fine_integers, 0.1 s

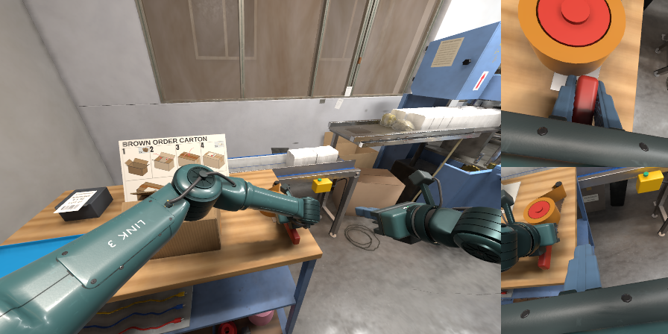R 481 -235 184, 75 35 -57, 42 -91 0, 0. L 595 -49 22, 61 21 -76, 34 -94 0, 22. Base. Head 8 30. Camera 119 12 507, 86 12 -50, 14 -99 0
48111,-23487,18387,-25521,-5602,-13429,0,59496,-4900,2170,-28031,-4868,-10353,2201,0,0,0,1390,5228

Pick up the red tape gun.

48112,-23483,18383,-25523,-5602,-13427,0,59491,-4859,2177,-28026,-4886,-10345,0,-3,29,5,1367,5231
